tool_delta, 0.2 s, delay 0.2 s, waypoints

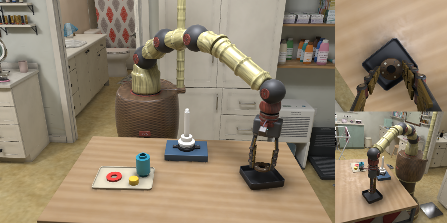R 343 610 963, -1 100 1, -90 -1 44, 56. Base. Camera 1545, 0 39 92, 100 1 0

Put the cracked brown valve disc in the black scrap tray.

R501500503501500501494 B500501500
